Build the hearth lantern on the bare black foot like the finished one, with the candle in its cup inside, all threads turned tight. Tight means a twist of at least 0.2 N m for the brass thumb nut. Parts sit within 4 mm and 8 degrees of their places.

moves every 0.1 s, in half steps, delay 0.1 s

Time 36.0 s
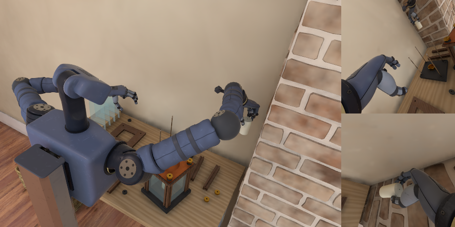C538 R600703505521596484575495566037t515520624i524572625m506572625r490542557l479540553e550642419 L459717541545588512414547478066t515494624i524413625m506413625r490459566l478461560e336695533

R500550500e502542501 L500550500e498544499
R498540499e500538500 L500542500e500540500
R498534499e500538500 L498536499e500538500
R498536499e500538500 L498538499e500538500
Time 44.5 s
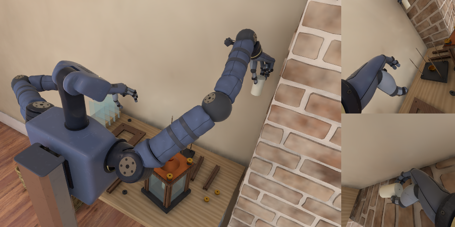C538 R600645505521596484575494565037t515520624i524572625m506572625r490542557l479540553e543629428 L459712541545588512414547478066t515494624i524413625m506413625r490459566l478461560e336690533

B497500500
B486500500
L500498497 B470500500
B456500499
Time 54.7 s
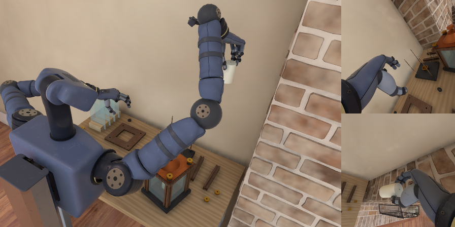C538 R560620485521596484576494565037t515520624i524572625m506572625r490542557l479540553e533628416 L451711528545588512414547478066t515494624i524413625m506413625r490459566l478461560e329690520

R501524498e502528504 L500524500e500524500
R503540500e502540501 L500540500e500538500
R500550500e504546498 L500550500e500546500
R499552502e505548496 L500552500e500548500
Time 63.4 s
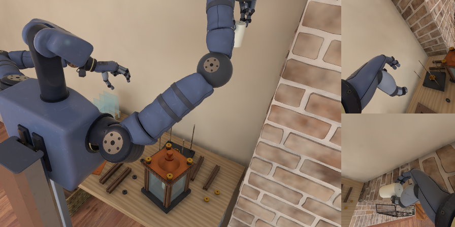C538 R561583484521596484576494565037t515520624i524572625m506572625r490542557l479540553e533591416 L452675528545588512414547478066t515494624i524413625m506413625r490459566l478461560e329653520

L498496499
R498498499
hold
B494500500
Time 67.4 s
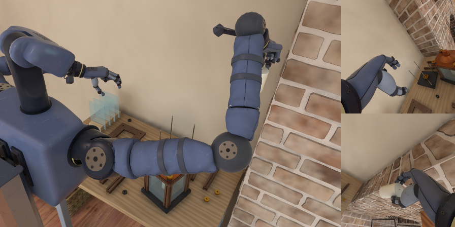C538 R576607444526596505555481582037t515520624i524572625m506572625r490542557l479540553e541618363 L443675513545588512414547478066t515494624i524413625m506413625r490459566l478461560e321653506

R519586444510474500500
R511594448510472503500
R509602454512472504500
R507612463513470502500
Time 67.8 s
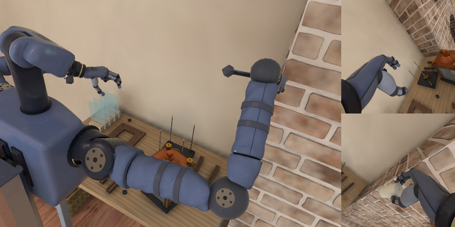C538 R581629431523595519536474590037t515520624i524572625m506572625r490542557l479540553e538643343 L443675513545588512414547478066t515494624i524413625m506413625r490459566l478461560e321653506

R502616467515472503500
R495616466514474505500
R487610468514478505500
R480598470514484505500e452572464
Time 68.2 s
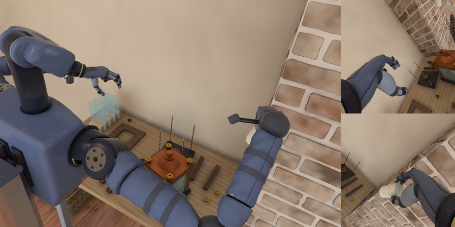C538 R581655424515593533518465592037t515520624i524572625m506572625r490542557l479540553e529662332 L443675513545588512414547478066t515494624i524413625m506413625r490459566l478461560e321653506

R473584473514490505500e449558465
R472570474511494506500e451548469
R472556477509498504500e455540474
R475544479508502503500e458530476
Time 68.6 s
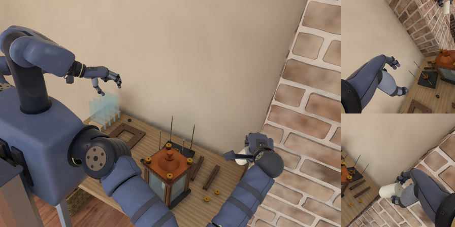C538 R576671419510590542513457590037t515520624i524572625m506572625r490542557l479540553e520671327 L443675513545588512414547478066t515494624i524413625m506413625r490459566l478461560e321653506

R480534483505504504500e464520478
R484522488503502502500e473514485
R489514492503502502500e483508490
hold
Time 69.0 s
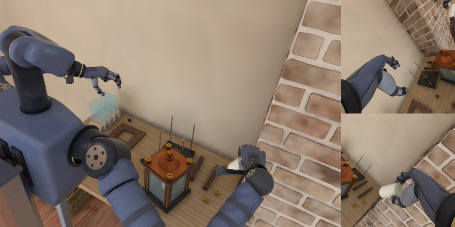C538 R571679416509589546515454587037t515520624i524572625m506572625r490542557l479540553e512676322 L443675513545588512414547478066t515494624i524413625m506413625r490459566l478461560e321653506

hold
hold
hold
R493502510500502500500
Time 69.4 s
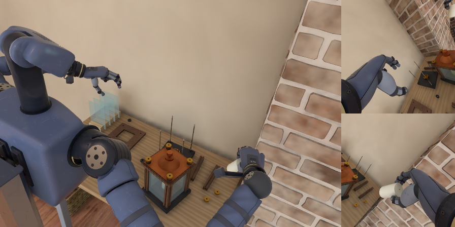C538 R571680415508588546516453587037t515520624i524572625m506572625r490542557l479540553e511677322 L443675513545588512414547478066t515494624i524413625m506413625r490459566l478461560e321653506

R488506523500504500500
R478512543502508501500
R470516565503512500500
R462520581503516500500
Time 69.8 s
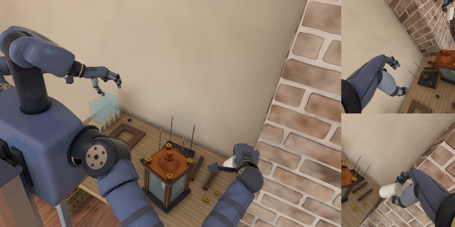C538 R567682424511588546522452585037t515520624i524572625m506572625r490542557l479540553e512676322 L443675513545588512414547478066t515494624i524413625m506413625r490459566l478461560e321653506

R455522591503516502500e529478514
R451522596503516502500e539490529
R453522597504518501500e547496544
R455522594504518501500e551500552
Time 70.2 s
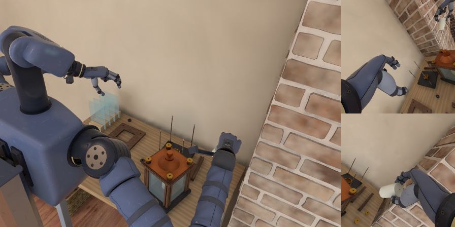C538 R557688445516587546533451581037t515520624i524572625m506572625r490542557l479540553e520673327 L443675513545588512414547478066t515494624i524413625m506413625r490459566l478461560e321653506

R457520588503516502500e551506562
R465516578502510501500e550500567
R473510567498506499500e547492564
R477510558494504498500e536508566
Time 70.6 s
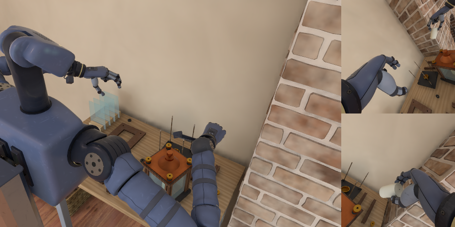C538 R549692462519587545540451578037t515520624i524572625m506572625r490542557l479540553e531672341 L443675513545588512414547478066t515494624i524413625m506413625r490459566l478461560e321653506

R479510559491502498500e520544577
R477512568487498498500e507574598
R475512578482492497500e502576616
R471512590478488496500e504556630
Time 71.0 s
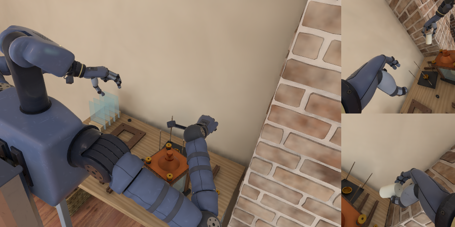C538 R545694474520590538539457582037t515520624i524572625m506572625r490542557l479540553e534681355 L443675513545588512414547479066t515494624i524413625m506413625r490459566l478461560e321653506

R466512599474486495500
R466512604471484496500
R466512607471484496500
R466514604471484496500
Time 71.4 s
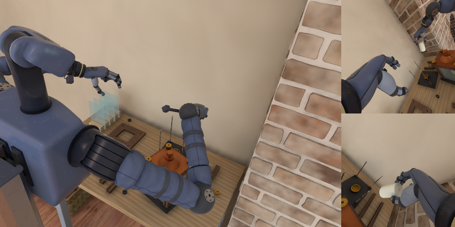C538 R538699498519597518527478594037t515520624i524572625m506572625r490542557l479540553e534689394 L443675514545588512414547478066t515494624i524413625m506413625r490459566l478461560e321653506

R466516599474486495500
R470526585478490496500
R474538568484494495500
R481554546491498496500
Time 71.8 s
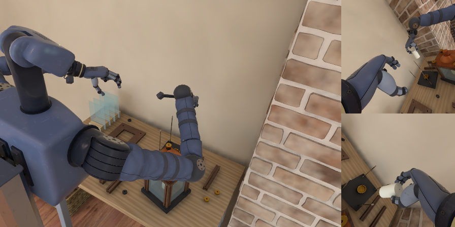C538 R532704515520598502519494598037t515520624i524572625m506572625r490542557l479540553e529686414 L443675514545588512414547478066t515494624i524413625m506413625r490459566l478461560e321653506

R485566524497504498500
R490574510500508500500
R490576507501508498500
R488578509502508497500
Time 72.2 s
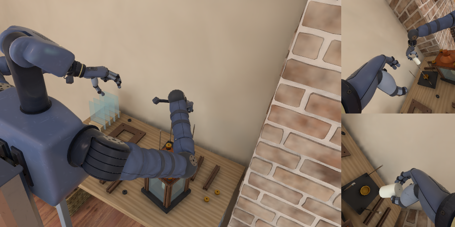C538 R529719520522598498522497598037t515520624i524572625m506572625r490542557l479540553e523689420 L443675513545588512414547478066t515494624i524413625m506413625r490459566l478461560e321653506

R487578508501508498500
R487578508500508497500
R488578509500508497500
R488576509501508498500
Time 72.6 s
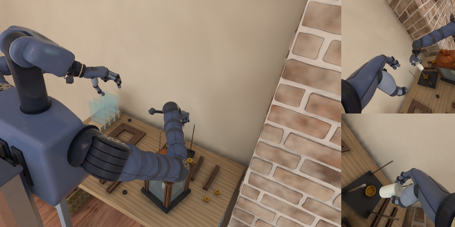C538 R526736522524597497527497596037t515520624i524572625m506572625r490542557l479540553e517696420 L443675514545588512414547478066t515494624i524413625m506413625r490459566l478461560e321653506

R488574509501508498500e471518509
R488572506500508497500e472514511
R490564507501508496500e472514511
R491548506
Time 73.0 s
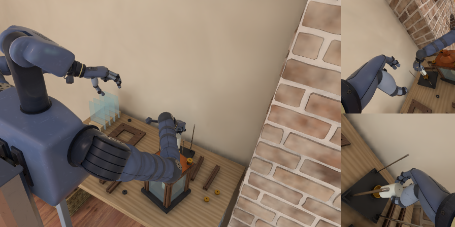C538 R523754524525597495534496594037t515520624i524572625m506572625r490542557l479540553e509701424 L443675513545588512414547478066t515494624i524413625m506413625r490459566l478461560e321653506

R493530502500502500500
R497514500500502500500
hold
hold
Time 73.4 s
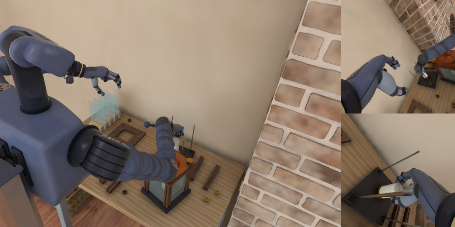C538 R523759524526597495535496593037t515520624i524572625m506572625r490542557l479540553e507702425 L443675513545588512414547478066t515494624i524413625m506413625r490459566l478461560e321653506

hold
hold
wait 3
R500498500e518484503
Re531468508
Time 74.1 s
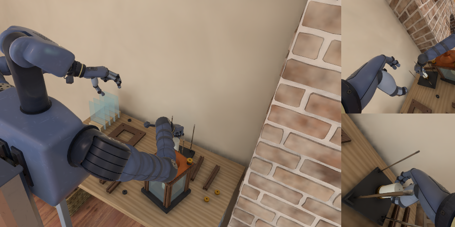C538 R522759525526597495535496593037t515520624i524572625m506572625r490542557l479540553e508701425 L443675513545588512414547478066t515494624i524413625m506413625r490459566l478461560e321653506

Re534462511
R500500500e532462511
Re529462511
Re525460513
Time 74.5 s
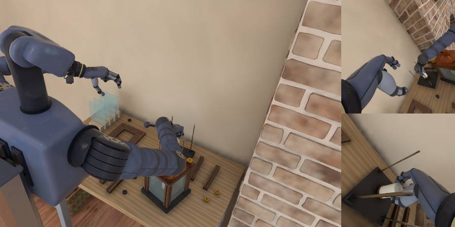C538 R523759525526596495535495593037t515520624i524572625m506572625r490542557l479540553e513694426 L443675513545588512414547478066t515494624i524413625m506413625r490459566l478461560e321653506

Re521458515
Re520458517
R501500498e517458517
Re513458520
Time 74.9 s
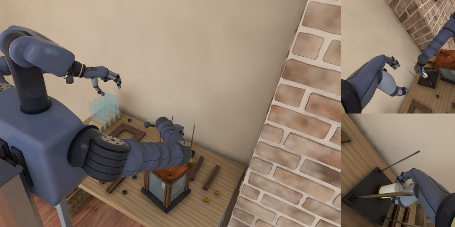C538 R522759525526596495535495593037t515520624i524572625m506572625r490542557l479540553e518686430 L443675513545588512414547478066t515494624i524413625m506413625r490459566l478461560e321653506

Re509456522
Re506458522
Re503458522
hold
